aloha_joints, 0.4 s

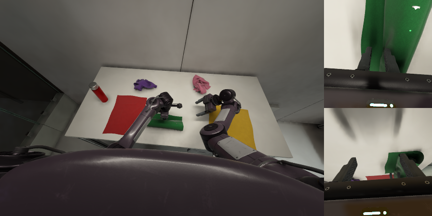R joints 36 -11 62 55 -72 -103 -61, 529 -210 959, 0 57 -82, -100 0 0, 90. L joints 12 -5 -23 77 -30 -90 -37, 463 17 930, 0 0 -100, -100 0 0, 26. Torso joints 946. Base. Head 5 60. Camera 123 5 1640, 50 4 -87, 9 -100 0
[0.218, -0.089, -0.401, 1.340, -0.521, -1.571, -0.644, 0.23, 0.624, -0.186, 1.083, 0.965, -1.265, -1.800, -1.065, 0.82, 0.946, 0.000, 0.000, 0.000, 0.088, 1.046]

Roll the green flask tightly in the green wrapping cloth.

[0.213, -0.100, -0.384, 1.366, -0.530, -1.601, -0.649, 0.24, 0.624, -0.186, 1.083, 0.966, -1.265, -1.800, -1.065, 0.82, 0.946, 0.000, 0.000, 0.000, 0.090, 1.045]
